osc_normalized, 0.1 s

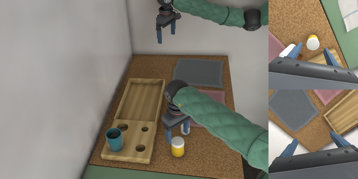R 830 115 243, 0 0 -100, 0 100 0, 110. L 479 562 102, 0 1 -100, 29 96 1, 74. Base. Camera 81 1180 875, 56 -58 -59, -76 -64 -10

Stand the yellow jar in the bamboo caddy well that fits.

[0.000, 0.000, 0.000, 0.000, 0.000, 0.000, -1.00, -0.001, -0.004, -0.020, 0.000, 0.000, 0.000, -0.35, 0.000, 0.000, 0.000]
